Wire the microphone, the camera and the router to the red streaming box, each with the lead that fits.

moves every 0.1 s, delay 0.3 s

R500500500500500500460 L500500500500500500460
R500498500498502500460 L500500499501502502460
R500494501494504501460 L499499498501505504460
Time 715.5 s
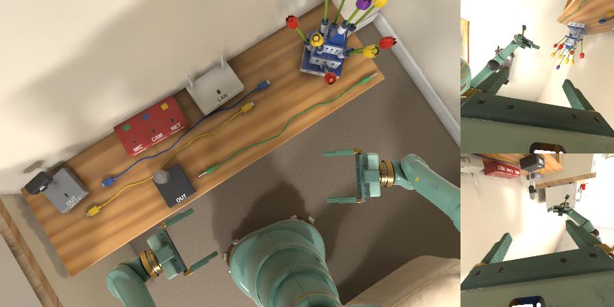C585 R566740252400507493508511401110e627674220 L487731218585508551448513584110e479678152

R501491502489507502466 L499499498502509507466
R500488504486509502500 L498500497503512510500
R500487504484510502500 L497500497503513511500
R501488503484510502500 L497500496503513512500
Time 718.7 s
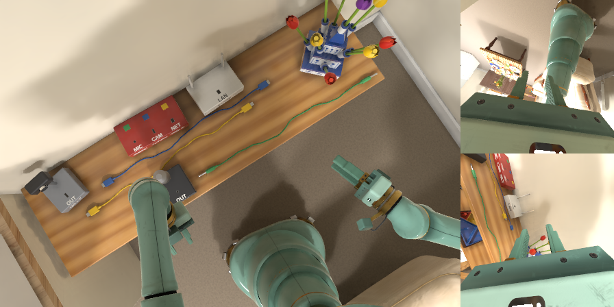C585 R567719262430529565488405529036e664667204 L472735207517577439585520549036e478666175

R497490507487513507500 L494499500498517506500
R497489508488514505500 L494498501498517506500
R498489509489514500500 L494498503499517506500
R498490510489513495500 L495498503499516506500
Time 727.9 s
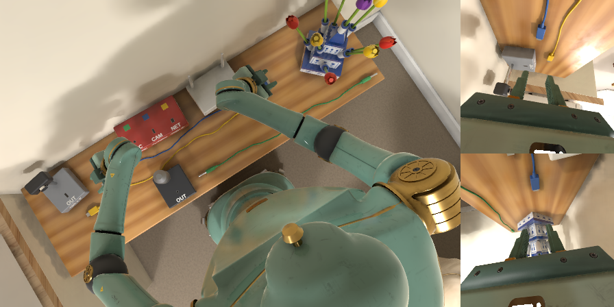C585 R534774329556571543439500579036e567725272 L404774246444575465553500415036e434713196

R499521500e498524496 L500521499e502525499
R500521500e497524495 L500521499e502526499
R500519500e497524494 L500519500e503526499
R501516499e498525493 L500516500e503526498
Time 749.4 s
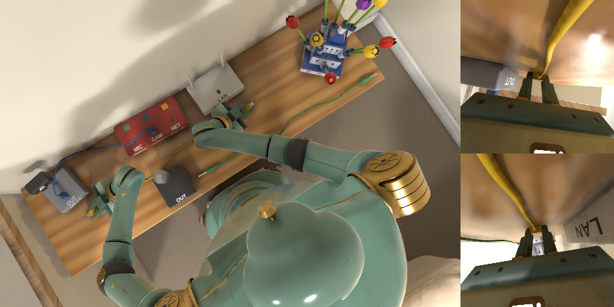C585 R519802312560561552435500576019e551743268 L390802224432556453557500418019e432735188

R498490499 L501489501
R497479498499500501500 L503478503501500499500
R496476498496500505500e511505496 L502476507505500495500
R496481498493501510500e513505499 L502482512509501490500
R495487500490501513500 L503487518512502487500
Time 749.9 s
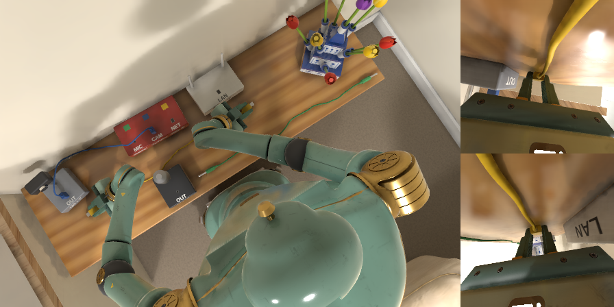C585 R518799312560562551435500576019e552744266 L391800225432556453556500417019e431735186

R495492501489501514500 L505491520513502486500
R494494501489501515500 L509492521513502486500e488488494
R493494500489501515500 L513492521513503486500
R493493501488500515500 L517491523513503486500
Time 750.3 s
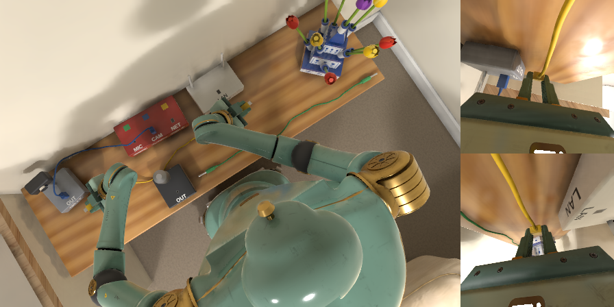C585 R516792312550575543435499576019e558746266 L392793231440571463555503417019e426731182

R493493502488500515500 L520491524513503485500
R492492503489501515500 L525490526513503485500
R492492503489501515500 L528489526512503485500
R491492502488501515500 L532489527512504485500
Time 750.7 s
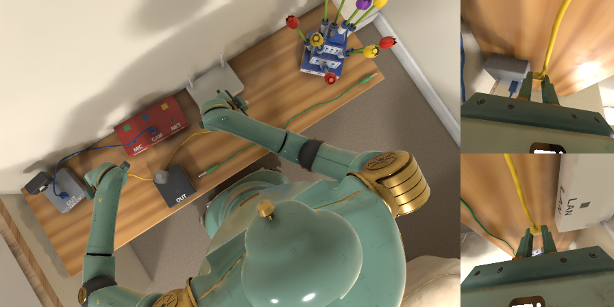C585 R513790312532590529436498577019e562747268 L398789240456587481553508416019e423727180

R491492503488501515500 L535489529512504485500
R491492504489501515500 L538489530511504485500
R491492504489501515500e504499509 L541488532511504484500
R490493504488501515500 L545488533510504483500
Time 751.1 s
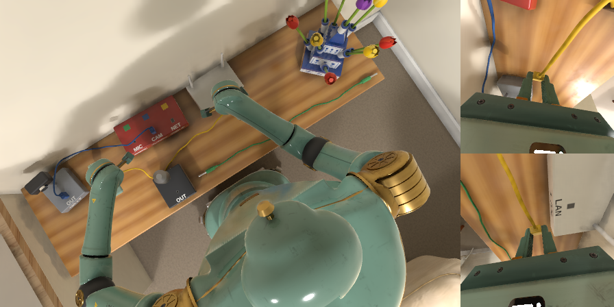C585 R510787313511599512438498578019e563747269 L410785251475597499551512415019e423727181

R489493505488501515500 L547489534510503483500
R489493506488500515500 L548490535509503483500
R490494506489500515500 L548491536508503482500
R490495507489501515500 L546494537507503482500e519511526
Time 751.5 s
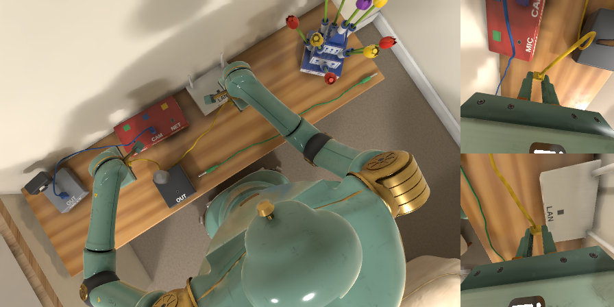C585 R505784315490599495439498580019e564746273 L428780265499599515550513414019e426730186

R490496507488502515500 L543497538506502482500e522511528
R489498507488501515500 L537502538504501481500e521509530
R489499508489501514500 L528507536503500482500e520505530
R490500507491501512500 L515510529502500485500
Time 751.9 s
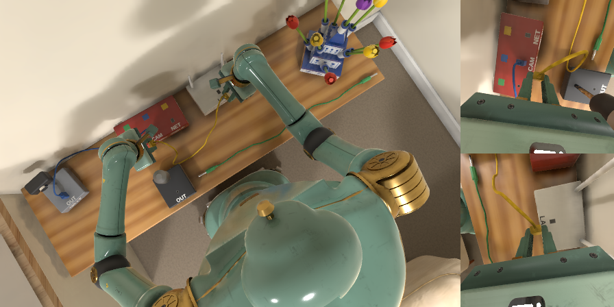C585 R501782318469593479440499580019e564744276 L447778281524594525549510414019e433734198

R493500505494501509500 L505509521501500490500
R497501502497501505500 L500506510501499495500
L499503503
L500501499500500500500
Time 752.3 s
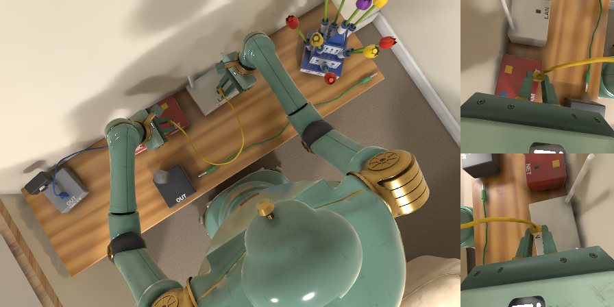C585 R496781321452581466442500581019e563742280 L457781295546584528550501413019e439735209

L500500499
hold
hold
hold
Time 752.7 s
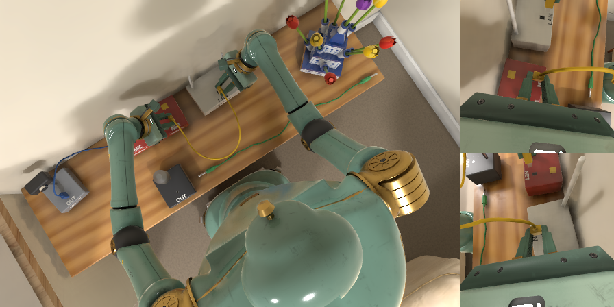C585 R496782321450579465442499582019e563742280 L457782297548583529551500414019e440735210

hold
hold
hold
R499503502499499500500 L499504501500500499500
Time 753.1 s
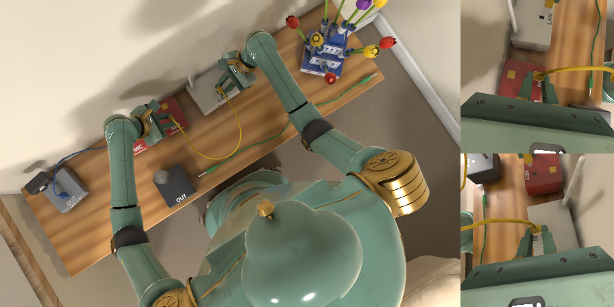C585 R496782321450579465442500582019e563742280 L457782297548583529551500414019e440735210

R499506504 L497508502
R498508505 L496510503499500499500
R498507505 L497509502
R499504503 L498505501
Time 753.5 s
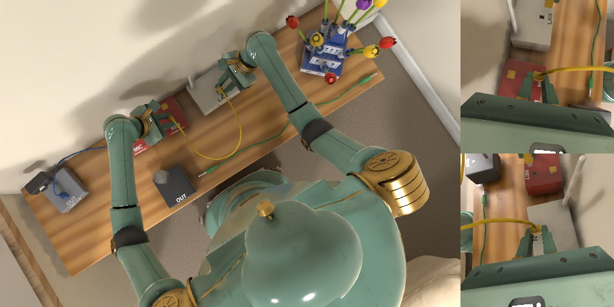C585 R496783322450579463441500581019e562742281 L457783297549582528550500414019e440735211

hold
R500500500500500499500
L500500500
hold
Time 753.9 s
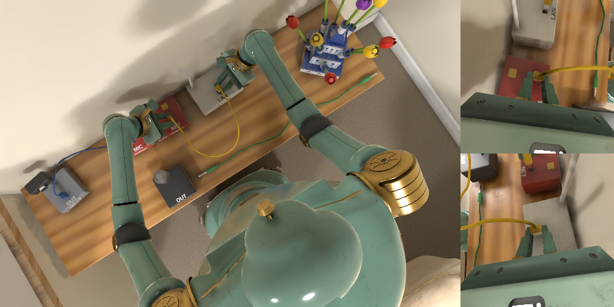C585 R495785324450579463441500581019e561741282 L456786298549582528550499414019e441735212

hold
R501499499
hold
hold
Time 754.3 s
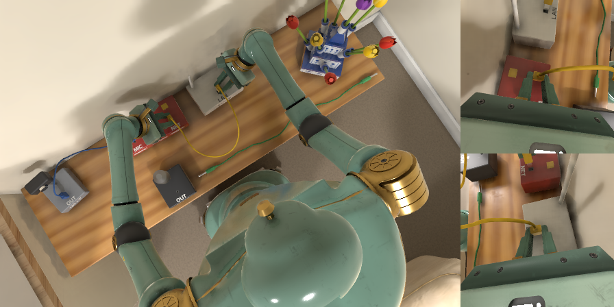C585 R495785324451579463441501581019e561741283 L455786298549582528550499414019e441735212

hold
R500500500
R500501500 L500501500
R500502499500501501500 L500502500
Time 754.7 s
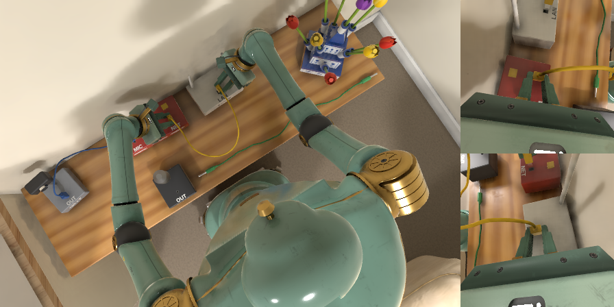C585 R495785324451579463441501581019e561741283 L455786298549582528550499414019e441735212

R500503499 L500503500
R500504499 L501504500
R500505500 L501505500
R500505500 L500505500
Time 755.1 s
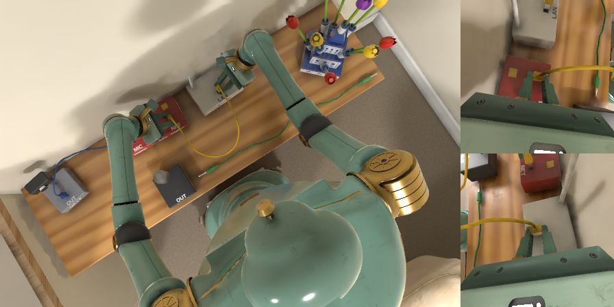C585 R495786323450579464442501581019e561741282 L455787298549582528550499414019e441735212

R500505500 L500504499
R501507500 L499505499
R502508500 L499507499
R502507500 L499507499
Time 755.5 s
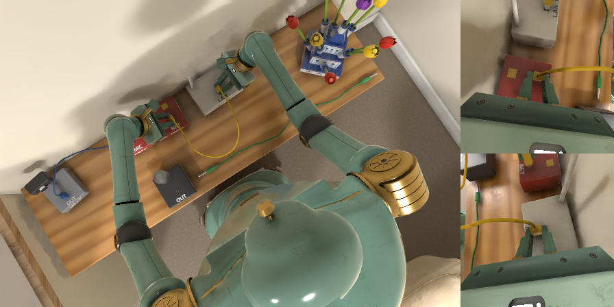C585 R495788323449578464442500581019e561741282 L456789298550582528550499414019e442735213

R502507500 L499507499
R502508500 L499508499
R502509500 L499508499
hold
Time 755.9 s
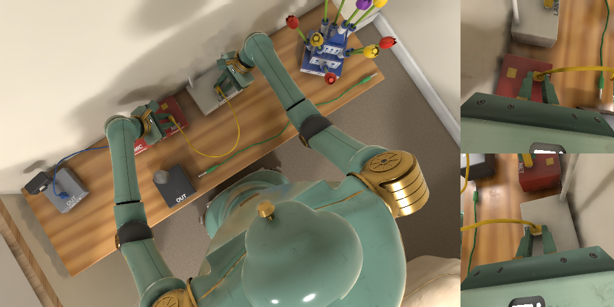C585 R495789323448578464442500582019e561741283 L456790298550582529550499414019e443735213

L499505499
hold
hold
hold
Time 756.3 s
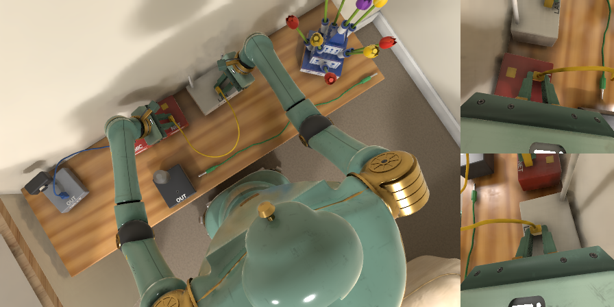C585 R495790323448577464442500582019e561741283 L456791298550582528550499414019e443735213

L499504499
hold
L499506499
L499508499
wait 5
R502506500
R502508500
hold
hold
R502503500 L499503499
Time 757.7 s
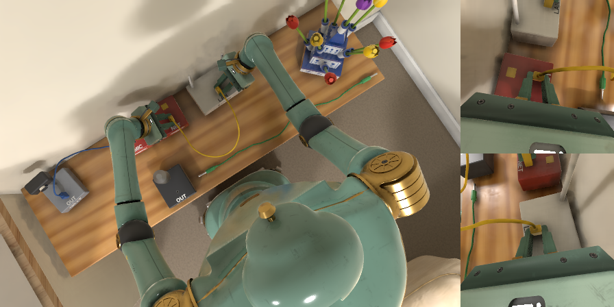C585 R495790323448577464442500582019e561741283 L456791298550582529550499414019e443735214

R502499500 L499499499
hold
hold
hold
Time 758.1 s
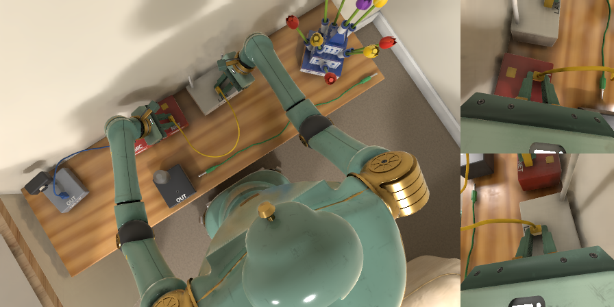C585 R495790323449578463442500582019e561741282 L456791298550582528550499414019e443735213

R501499499500500500500
L499498498
hold
hold
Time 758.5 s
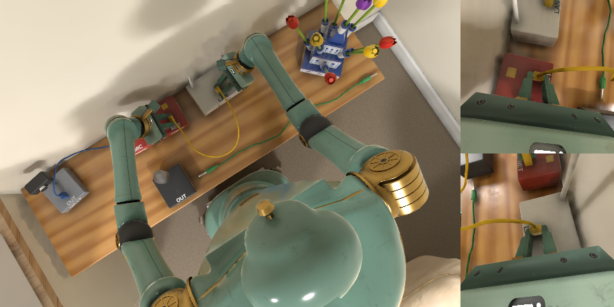C585 R495790323449578464442500582019e561741282 L456791298550582528550499414019e443735213

R500499499
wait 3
R500499499500500500517 L499499499499501500517
hold
hold
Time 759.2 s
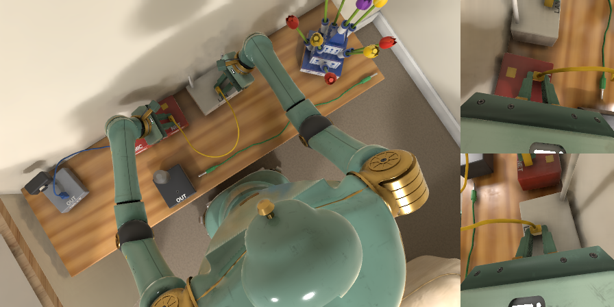C585 R495790323449578464442500582019e561741282 L456791298549582528551499414019e443735213

L500499499
hold
hold
hold
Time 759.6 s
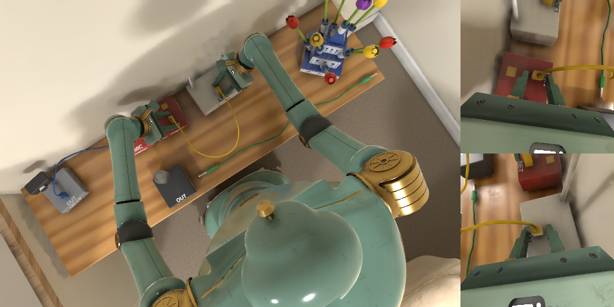C585 R494790323449578464442500582036e561741282 L455791298550583527550498413036e442735213

R501499500 L500498499
R503497501 L497491498
R504495502500500499500 L493482496
R504492502 L491473492499500502500
R504490502 L492469488497501505500
R504490502 L498475484495502509500
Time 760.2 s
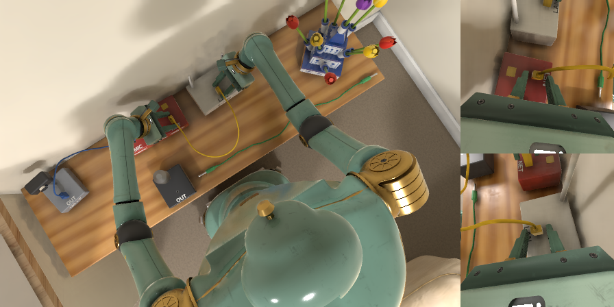C585 R495789324449578464442500582036e561741282 L455789298550583527550498413036e441734212

R504491502 L505482481492503513500
R504490503 L510488478491503515500
R504490502 L513490478491503516500
R504489500 L515492477491504516500
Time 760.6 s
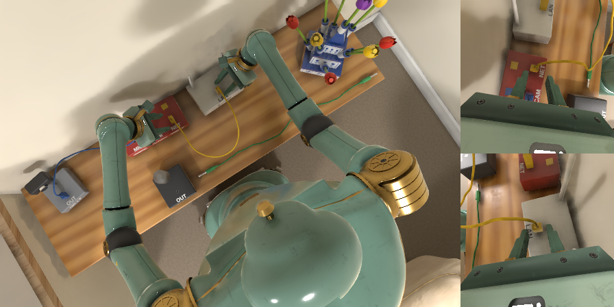C585 R497786325450579464442501582036e563741283 L452778292542588522549499413036e434732208

R505489498 L516493477491504516500
R505488497 L518495477491504516500
R505488496 L519497477491503516500
R505488495 L521499477491503516500e504495516
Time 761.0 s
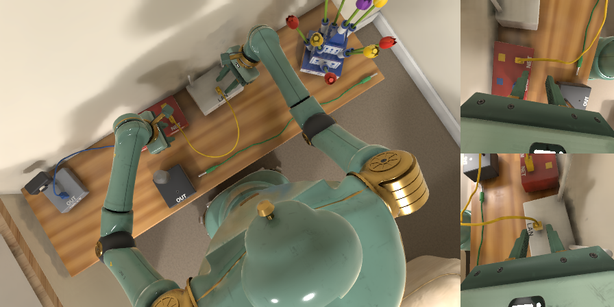C585 R498781325450579464442500582036e564741283 L458773283521597509545499411036e432729209

R506488494 L522500478492503517500e506494519
R506488494 L522502479492504517500e507492523
R505488494 L523504480493504517500e506485529
R505488494 L522507482493503517500e507477536
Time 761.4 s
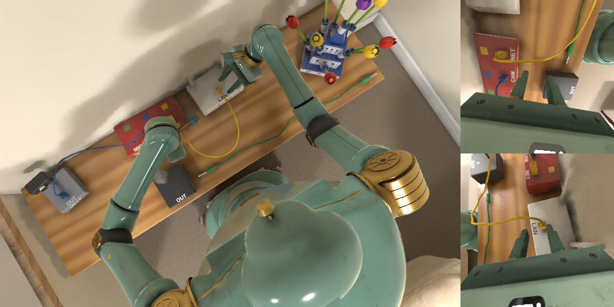C585 R500776323450579464442500582036e567742282 L466772273498600496541497409036e432727215

R505488494e504501499 L521508483493503517500e512473541
R505489494e504501499 L520510484493502517500e520477541
R505488494e506501501 L519513485493502517500e529480539
R506488494 L517515487494502517500e536487534
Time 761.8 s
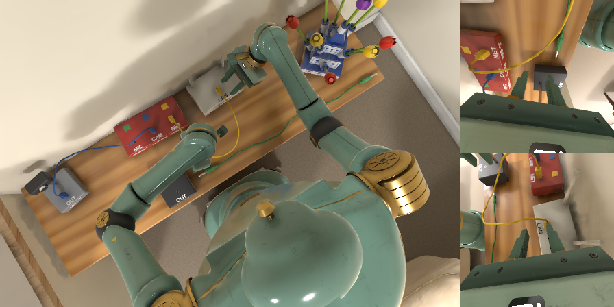C585 R503771321450579464442500582036e570743282 L475775266473595487537498407036e436719229

R505488494 L516516489494502517500
R505488494 L515519491494502517500
R505488494 L513520494495502517500
R504491495 L510517496497501513500
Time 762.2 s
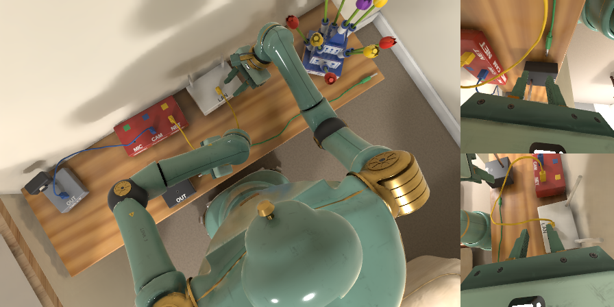C585 R505767319450579464442500582036e573744282 L482780260449584480534499406036e450713243

R503493496499499500500 L507512498498501509500
L503507499499501505500
hold
L500500500500500500500
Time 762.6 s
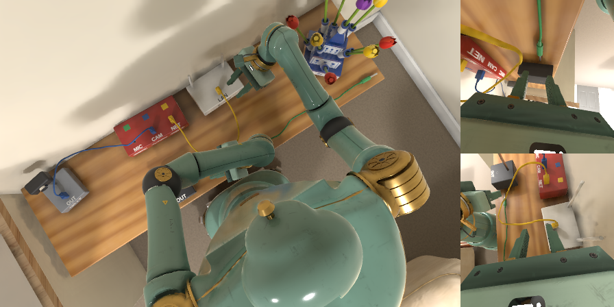C585 R507762317450579464442500582036e576743283 L487788258432569476533500405036e467716247

L500500500
hold
hold
L500500499
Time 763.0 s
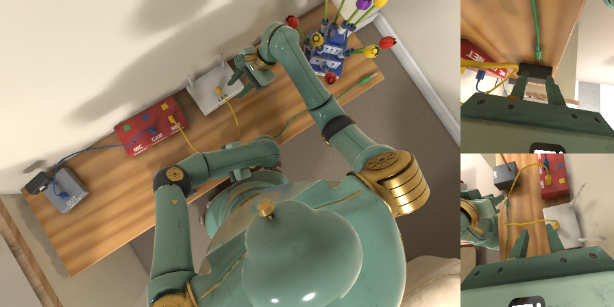C585 R507762316450578463442501581036e577743283 L487789258429566476532500405036e469716247

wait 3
L496507502
L493514503
L493519502e500519486
L496519502
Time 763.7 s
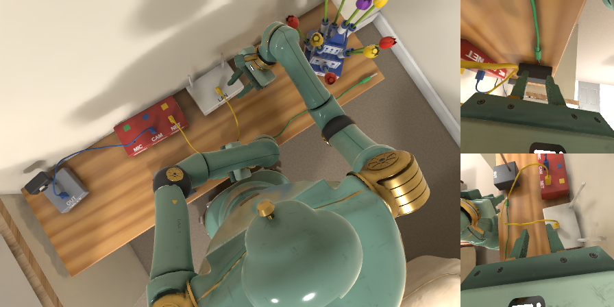C585 R507762316450578463442501581036e577743283 L487790258429567476532500405036e469717246

L498518501
L499516500
L500513499
L500510500
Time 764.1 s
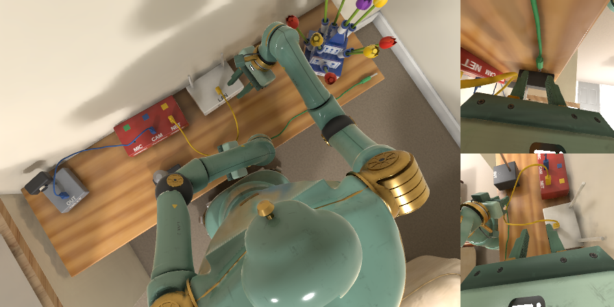C585 R507762316450578463442501581036e577743283 L485797259429566476532500405036e470725241

hold
hold
hold
hold
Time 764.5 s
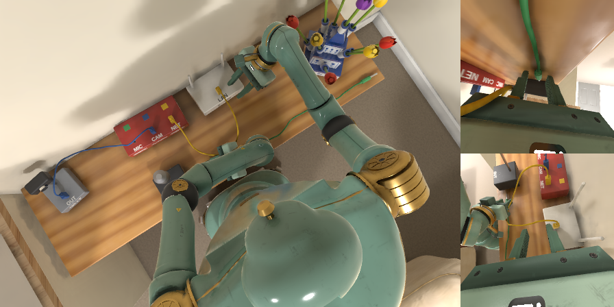C585 R507762316450578463442501581036e577743283 L484803259429566476532500405036e473727239

L500501499
L500502500
hold
L500502499500500499500
hold
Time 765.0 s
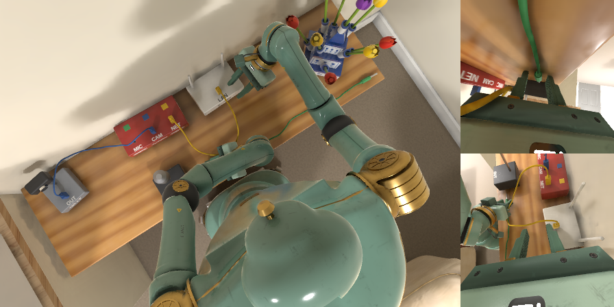C585 R507762316450578463442501581036e577743283 L485803259429566476532500405036e473727239

R500499500
L500502499501500500464
hold
L500501500
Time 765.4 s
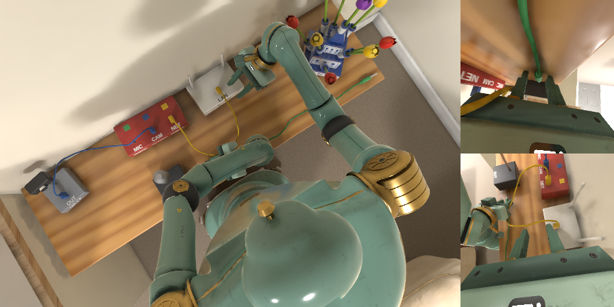C585 R507762316450578463442501581036e577743283 L485803259429567476532499405036e473727239

hold
hold
hold
hold
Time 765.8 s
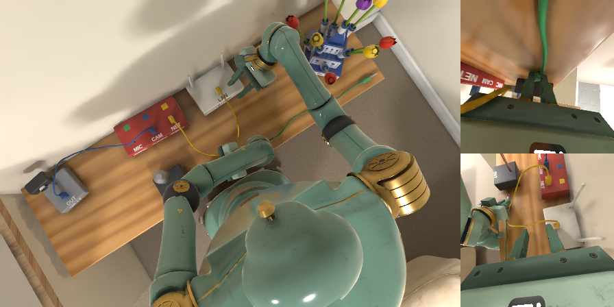C585 R507762316450578463442501581036e577743283 L485803259429566476532500405013e473727239

L500501501500500499500
hold
hold
L500501500
L500499500
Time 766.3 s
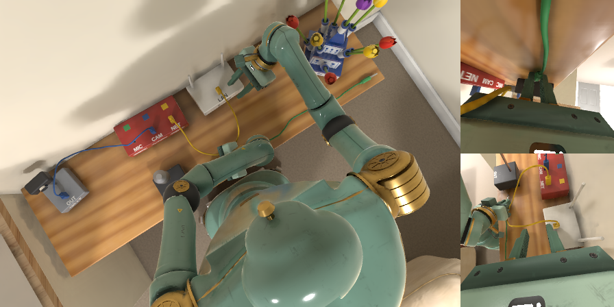C585 R507762316450578463442501581036e577743284 L485803259429566475532499405013e473727239

L501490500
L503477501
L503463505501499498500
L503454509503498496500
L501449512504497494500
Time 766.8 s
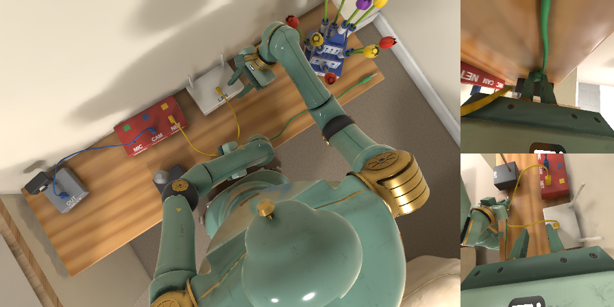C585 R507762316450578463442501581036e577743284 L485800259430567476532500405013e470725241

L500448512504497493500
L499447513505496491500
L498447513506496490500
L495448513507496489500
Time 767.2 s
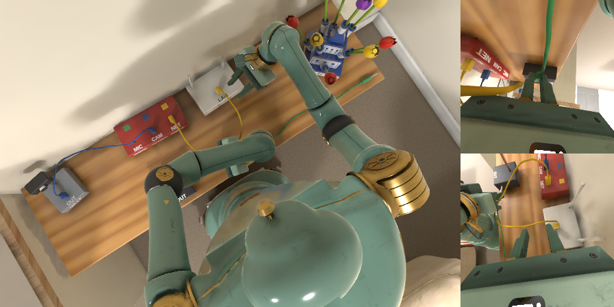C585 R507762316450578463442501581036e577743284 L486781263436573479534503406013e460708250

L493449513508496488500
L491452512509495487500
L488456511510494486500e463479484
L485465509510494485500e460493476
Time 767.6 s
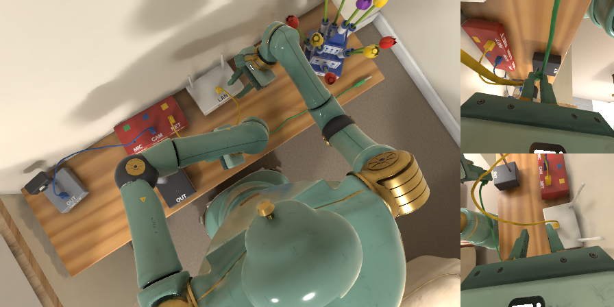C585 R507762316450578463442501581036e577743284 L485759269449584484540506408013e447691251

L483474507510495485500e462503472
L480483505510495485500e464513467
L478491503510494485500
L475500501510494485500
